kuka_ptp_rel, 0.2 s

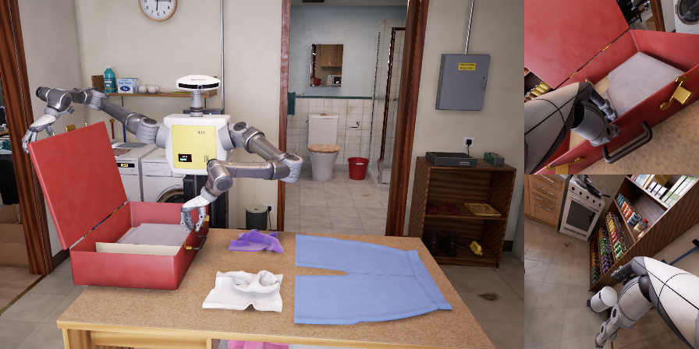R joints 80 135 -75 110 -83 62 -152, 378 -600 352, 0 0 -100, 87 -50 0, 104, tips 9 -10 133, 25 112 135, 7 113 135, -11 113 131. L joints 61 51 -54 103 98 -65 -33, 618 112 113, -1 0 -100, 0 100 0, 0, tips 17 -40 133, 25 -55 135, 7 -55 134, -11 -55 132. Torso joints 687. Base. Camera 2043 484 729, -96 -8 -27, -8 100 1

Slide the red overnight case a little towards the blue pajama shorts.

R: PTP_REL {A1 0.00, A2 0.04, A3 0.21, A4 0.18, A5 -0.06, A6 0.15, A7 0.19}
L: PTP_REL {A1 -0.58, A2 1.02, A3 0.52, A4 0.22, A5 0.67, A6 -0.21, A7 -0.96}
SET_base({forward 0.1, left -0.3, turn_left -0.05})
